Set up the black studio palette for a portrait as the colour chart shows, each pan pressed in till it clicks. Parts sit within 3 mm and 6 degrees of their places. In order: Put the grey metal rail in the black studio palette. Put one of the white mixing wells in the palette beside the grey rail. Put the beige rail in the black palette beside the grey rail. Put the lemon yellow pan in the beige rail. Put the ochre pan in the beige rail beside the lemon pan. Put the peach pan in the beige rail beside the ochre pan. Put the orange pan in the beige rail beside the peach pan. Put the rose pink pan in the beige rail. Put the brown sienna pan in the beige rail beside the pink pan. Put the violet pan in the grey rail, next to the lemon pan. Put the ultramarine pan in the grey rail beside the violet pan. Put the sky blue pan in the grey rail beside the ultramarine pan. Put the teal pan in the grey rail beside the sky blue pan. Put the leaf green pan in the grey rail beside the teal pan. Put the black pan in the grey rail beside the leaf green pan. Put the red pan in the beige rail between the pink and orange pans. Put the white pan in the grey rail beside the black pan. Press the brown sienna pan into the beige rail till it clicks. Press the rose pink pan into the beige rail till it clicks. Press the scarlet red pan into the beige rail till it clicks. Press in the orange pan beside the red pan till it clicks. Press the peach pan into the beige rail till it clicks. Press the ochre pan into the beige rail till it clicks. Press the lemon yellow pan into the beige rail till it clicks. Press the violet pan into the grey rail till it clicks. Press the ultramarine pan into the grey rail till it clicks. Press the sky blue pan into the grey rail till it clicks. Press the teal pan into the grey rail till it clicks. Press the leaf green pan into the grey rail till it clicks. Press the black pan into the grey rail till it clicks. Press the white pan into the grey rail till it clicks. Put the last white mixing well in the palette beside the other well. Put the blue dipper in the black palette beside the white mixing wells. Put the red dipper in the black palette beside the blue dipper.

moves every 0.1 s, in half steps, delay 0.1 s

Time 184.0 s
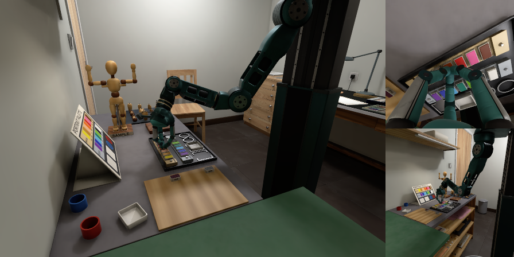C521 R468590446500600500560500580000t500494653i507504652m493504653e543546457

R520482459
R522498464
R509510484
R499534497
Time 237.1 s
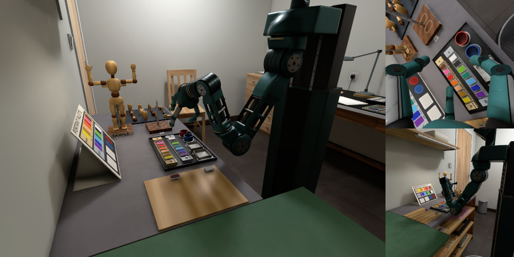C521 R483566462467585540551552432091t500446652i547527653m454527653e541584439

hold
hold
hold
hold
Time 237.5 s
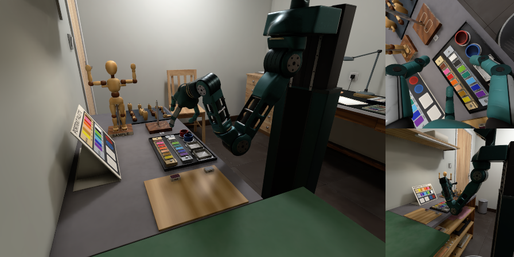C521 R483566462467585540551552432091t500446653i547527653m454527653e541584439

hold
hold
hold
hold
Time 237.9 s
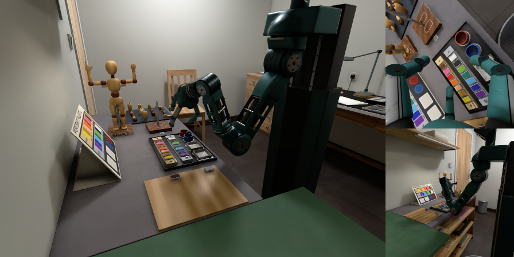C521 R483566462467585540551552432091t500446653i547527653m454527653e541584439

done
